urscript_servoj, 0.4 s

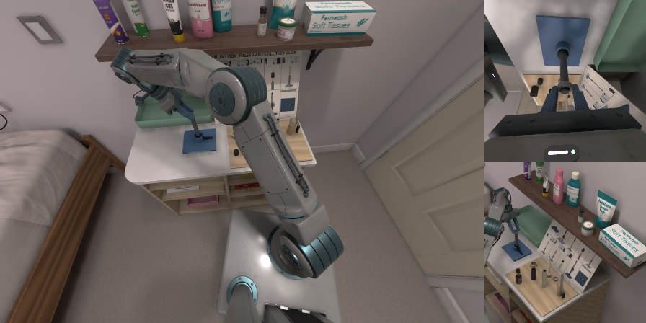R joints -40 45 30 63 -43 100 -43, 459 417 869, 20 -47 -86, 93 37 1, 28. Torso joints 307. Camera -8 159 1304, 53 6 -84, 12 -99 0
servoj([-0.7036, 0.7850, 0.5313, 1.0926, -0.7483, 1.7391, -0.7577])
rq_move(190)
set_torso([0.307])

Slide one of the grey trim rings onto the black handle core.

servoj([-0.6978, 0.8249, 0.5157, 1.1820, -0.7540, 1.6299, -0.6935])
rq_move(255)
